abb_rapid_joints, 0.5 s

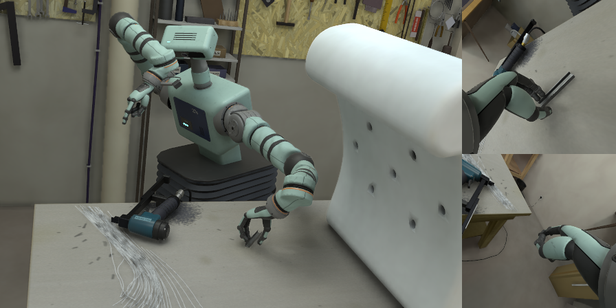R joints 157 34 -93 104 -110 93 -107, 458 90 184, 0 0 -100, 100 0 0, 0, tips 28 65 80, 24 93 102, 4 33 54. L joints 20 85 22 54 161 -134 -42, 426 623 21, 0 1 -100, -38 93 1, 22, tips 13 -22 104, 18 -56 105, 4 -57 105. Torso joints 86. Camera 1377 1440 730, -66 -66 -36, -73 66 13
T_ROB_R: MoveAbsJ [157.0,34.2,-93.5,103.8,-110.4,93.1,-106.6], vmax, fine, tool0;
T_ROB_R: g_MoveTo 0.0;
T_ROB_R: Set_thumb [27.9,65.1,79.8];
T_ROB_R: Set_index [23.9,92.7,102.2];
T_ROB_R: Set_middle [4.3,33.3,54.2];
T_ROB_L: MoveAbsJ [19.5,85.0,21.9,54.3,160.5,-134.4,-41.6], vmax, fine, tool0;
T_ROB_L: g_MoveTo 21.9;
T_ROB_L: Set_thumb [12.9,-22.1,104.3];
T_ROB_L: Set_index [17.8,-56.4,105.5];
T_ROB_L: Set_middle [3.7,-56.6,104.8];
Set_torso [86.0];

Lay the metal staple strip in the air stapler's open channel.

T_ROB_R: MoveAbsJ [157.0,34.0,-93.5,103.6,-110.4,93.1,-106.7], vmax, fine, tool0;
T_ROB_R: Set_thumb [28.0,65.6,79.6];
T_ROB_R: Set_index [23.8,92.6,102.2];
T_ROB_R: Set_middle [4.1,33.1,54.7];
T_ROB_L: MoveAbsJ [19.0,84.3,22.4,55.8,159.6,-133.3,-41.5], vmax, fine, tool0;
T_ROB_L: g_MoveTo 22.0;
T_ROB_L: Set_thumb [12.9,-21.8,104.2];
T_ROB_L: Set_index [17.9,-56.4,105.5];
T_ROB_L: Set_middle [2.8,-57.4,106.1];
